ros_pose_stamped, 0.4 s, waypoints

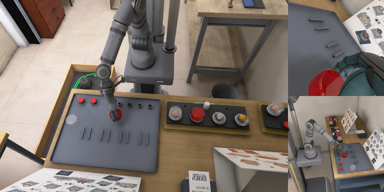R 443 -92 914, 0 0 -100, 97 26 0, 52, tips 13 8 104, 20 72 105, 6 73 105. Base. Camera 871 110 1735, -55 -8 -83, -10 99 -3
pose: {position: {x: 0.4425, y: -0.0919, z: 0.9136}, orientation: {x: -0.607, y: -0.794, z: -0.001, w: 0.002}}
gripper: {position: 0.0522}
thumb: {thumb_x: 0.0126, thumb_y: 0.0076, thumb_z: 0.1041}
index: {index_x: 0.0201, index_y: 0.0723, index_z: 0.1051}
middle: {middle_x: 0.0055, middle_y: 0.0726, middle_z: 0.1049}
base: {forward: 0.0000, left: 0.0000, turn_left: 0.000}

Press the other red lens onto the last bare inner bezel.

pose: {position: {x: 0.4431, y: -0.0911, z: 0.9405}, orientation: {x: -0.607, y: -0.795, z: -0.001, w: 0.002}}
gripper: {position: 0.0366}
thumb: {thumb_x: 0.0136, thumb_y: 0.0223, thumb_z: 0.1031}
index: {index_x: 0.0190, index_y: 0.0633, index_z: 0.1051}
middle: {middle_x: 0.0055, middle_y: 0.0646, middle_z: 0.1039}
base: {forward: 0.0000, left: 0.0001, turn_left: 0.000}
